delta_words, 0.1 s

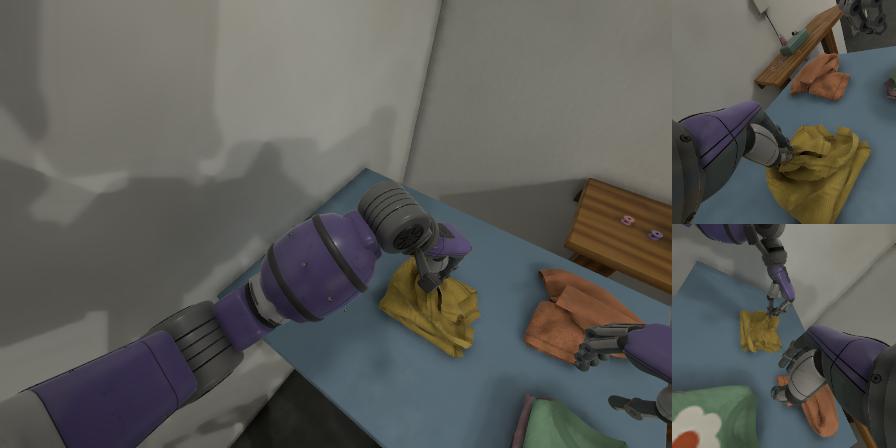R 331 402 101, -3 100 9, -34 -9 94, 31, tips 15 24 124, 21 70 125, 4 70 125, -12 70 121. L 180 453 287, 5 100 3, -90 6 -43, 0, tips 15 -43 124, 21 -50 125, 4 -50 126, -12 -47 122. Base. Head 8 48. Camera 545, 0 74 67, 100 0 0

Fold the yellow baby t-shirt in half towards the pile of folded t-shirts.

R right 0 close 1t500499500i500500500m500501500r500499500 L right 4 tipleft 1t506458473i497526485m502515492r500500500
